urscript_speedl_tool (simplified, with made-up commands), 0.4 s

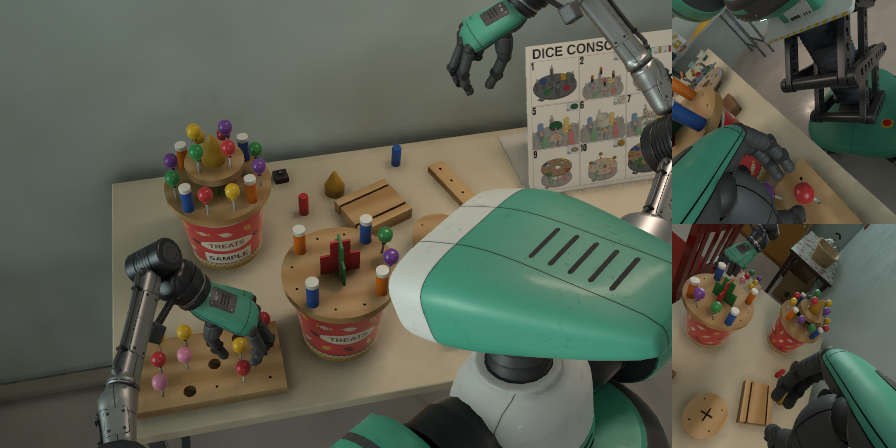R 231 769 1030, 1 100 0, -98 1 -21, 22, tips 15 28 125, 24 65 126, 7 65 126, -10 40 66, -22 40 59. L -156 1022 675, 0 100 0, -100 0 8, 33, tips 15 -23 125, 24 -71 125, 6 -71 125, -10 -40 66, -21 -39 60. Base. Camera 1126, 0 73 68, 100 0 0

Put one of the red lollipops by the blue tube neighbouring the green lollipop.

right: speedl(in_tool([0.000, 0.000, 0.000, 0.00, 0.00, 0.00]), a=5)
right: rq_move(196)
right: set_thumb([0.000, 0.000, 0.000])
right: set_index([0.000, 0.000, 0.000])
right: set_middle([0.000, 0.000, 0.000])
right: set_ring([0.000, 0.000, 0.000])
right: set_little([0.000, 0.000, 0.000])
left: speedl(in_tool([0.000, -0.002, 0.024, 0.00, 0.00, 0.00]), a=5)
left: rq_move(167)
left: set_thumb([0.000, 0.000, 0.000])
left: set_index([0.000, 0.000, 0.000])
left: set_middle([0.000, 0.000, 0.000])
left: set_ring([0.000, 0.000, 0.000])
left: set_little([0.000, 0.000, 0.000])
set_base([0.000, 0.000, 0.000])
